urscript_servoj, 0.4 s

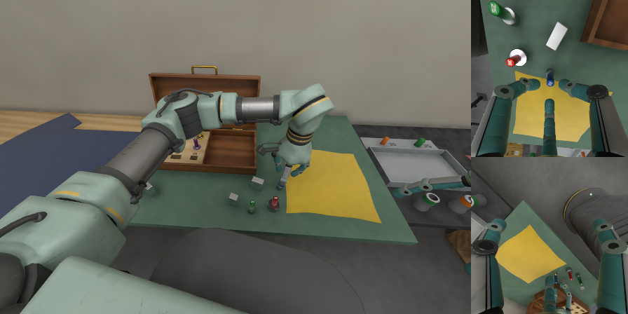R joints 115 72 -94 130 -114 124 77, 336 -334 1057, 0 1 -100, -50 87 1, 142, tips 0 -82 147, 71 41 147, -71 41 147. L joints 83 6 -82 92 -138 121 94, 463 -47 937, 0 0 -100, 63 77 0, 35, tips 0 26 146, 22 -13 146, -22 -13 147. Torso joints 357. Base. Head 15 48. Camera 102 17 1389, 64 17 -75, 25 -97 0
servoj([2.0019, 1.2542, -1.6351, 2.2773, -1.9956, 2.1614, 1.3440]) # right
rq_move(0) # right
set_thumb([0.000, -0.082, 0.147]) # right
set_index([0.071, 0.041, 0.147]) # right
set_middle([-0.071, 0.041, 0.147]) # right
servoj([1.4537, 0.1091, -1.4277, 1.6075, -2.4097, 2.1061, 1.6476]) # left
rq_move(192) # left
set_thumb([0.000, 0.026, 0.146]) # left
set_index([0.022, -0.013, 0.146]) # left
set_middle([-0.022, -0.013, 0.147]) # left
set_torso([0.357])
set_base([0.000, 0.000, 0.0000])
set_head([0.2549, 0.8386])

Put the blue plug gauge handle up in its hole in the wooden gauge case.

servoj([2.0069, 1.2530, -1.6340, 2.2747, -1.9941, 2.1672, 1.3406]) # right
servoj([1.3939, 0.1177, -1.4355, 1.6040, -2.4559, 2.0826, 1.6425]) # left
rq_move(191) # left
set_middle([-0.022, -0.013, 0.146]) # left
set_torso([0.355])
set_base([0.000, 0.000, 0.0002])
set_head([0.2520, 0.8387])
